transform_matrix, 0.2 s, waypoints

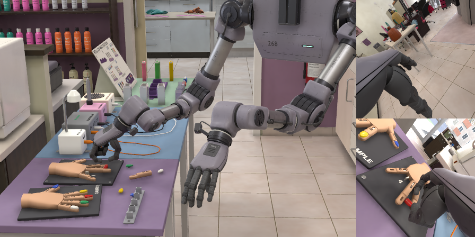R 451 -515 38, -7 -13 -99, 69 -72 5, 9, tips 15 30 109, 22 63 110, 5 44 74, -11 40 66, -27 37 59. L 675 18 138, 14 -4 -99, -99 -11 -14, 96, tips 15 12 123, 26 -105 124, 5 -106 125, -16 -106 122, -40 -102 103. Base. Camera 1730 704 739, -78 -55 -30, -57 82 -2
right matrix: 0.721 0.689 -0.073 0.451 0.677 -0.723 -0.134 -0.515 -0.145 0.047 -0.988 0.038; gripper: 0.009; thumb: 0.015 0.030 0.109; index: 0.022 0.063 0.110; middle: 0.005 0.044 0.074; ring: -0.011 0.040 0.066; little: -0.027 0.037 0.059
left matrix: 0.100 -0.985 0.140 0.675 -0.994 -0.106 -0.036 0.018 0.051 -0.135 -0.989 0.138; gripper: 0.096; thumb: 0.015 0.012 0.123; index: 0.026 -0.105 0.124; middle: 0.005 -0.106 0.125; ring: -0.016 -0.106 0.122; little: -0.040 -0.102 0.103
base: 0.000 0.000 0.000

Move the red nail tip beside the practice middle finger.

right matrix: 0.860 0.492 -0.133 0.447 0.475 -0.868 -0.141 -0.516 -0.185 0.057 -0.981 0.037; index: 0.023 0.063 0.110; ring: -0.012 0.041 0.065
left matrix: 0.099 -0.985 0.140 0.675 -0.994 -0.106 -0.037 0.017 0.051 -0.135 -0.989 0.138
